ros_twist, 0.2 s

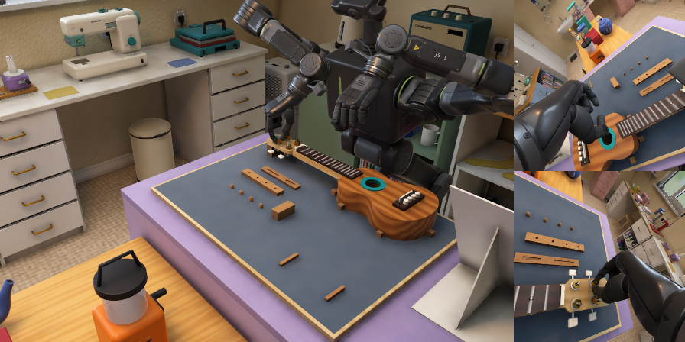R 428 -15 89, 0 1 -100, 87 -50 0, 1, tips 14 36 124, 17 59 126, 7 44 64, -10 41 57, -21 40 52. L 433 236 203, 0 0 -100, -100 0 0, 10, tips 17 -29 106, 17 -65 108, 6 -43 74, -10 -40 66, -21 -39 59. Base. Camera 1245 870 686, -55 -66 -51, -77 64 -1

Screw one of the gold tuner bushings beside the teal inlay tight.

right_twist: {linear: {x: -0.002, y: 0.002, z: -0.005}, angular: {x: -0.02, y: 0.01, z: -2.15}}
right_gripper: {position: 0.000}
right_thumb: {thumb_x: 0.000, thumb_y: 0.000, thumb_z: 0.000}
right_index: {index_x: 0.000, index_y: 0.000, index_z: 0.000}
right_middle: {middle_x: 0.000, middle_y: 0.005, middle_z: -0.003}
right_ring: {ring_x: -0.005, ring_y: 0.002, ring_z: 0.001}
right_little: {little_x: -0.002, little_y: 0.005, little_z: -0.004}
left_twist: {linear: {x: 0.000, y: 0.000, z: 0.000}, angular: {x: 0.00, y: 0.00, z: 0.00}}
left_gripper: {position: 0.010}
left_thumb: {thumb_x: 0.000, thumb_y: 0.000, thumb_z: 0.000}
left_index: {index_x: 0.000, index_y: 0.000, index_z: 0.000}
left_middle: {middle_x: 0.000, middle_y: 0.000, middle_z: 0.000}
left_ring: {ring_x: 0.000, ring_y: 0.000, ring_z: 0.000}
left_little: {little_x: 0.000, little_y: 0.000, little_z: 0.000}
cmd_vel: {linear: {x: 0.000, y: 0.000}, angular: {z: 0.00}}
